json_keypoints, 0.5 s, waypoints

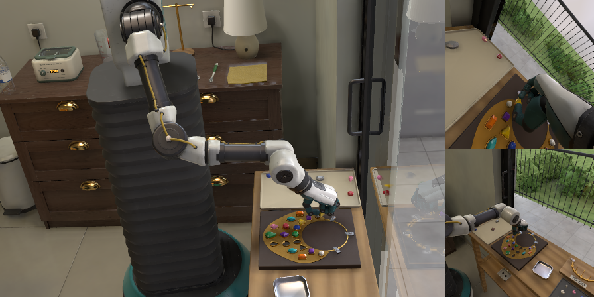R 444 -504 35, 0 0 -100, 100 1 0, 4, tips 18 33 106, 18 59 108, 7 44 64, -10 41 58, -22 40 52. Base. Camera 147 -1714 1086, 3 84 -54, 99 -10 -10
{"arm": {"points": [444.4, -504.1, 155.4, 432.6, -504.2, 35.4, 456.3, -504.1, 35.4], "thumb": [17.7, 32.9, 106.3], "index": [18.4, 59.4, 108.2], "middle": [6.5, 43.8, 64.5], "ring": [-9.7, 41.1, 58.0], "little": [-21.5, 40.5, 52.4]}, "base": [0.0, 0.0, 0.000]}

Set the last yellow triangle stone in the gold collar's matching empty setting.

{"arm": {"points": [372.2, -605.0, 151.4, 362.2, -603.5, 31.4, 381.8, -607.5, 31.4], "thumb": [17.8, 36.2, 104.4], "index": [18.4, 55.2, 106.5], "middle": [6.5, 44.6, 64.0], "ring": [-10.6, 41.7, 57.3], "little": [-21.4, 41.2, 51.8]}, "base": [0.6, 0.2, 0.000]}
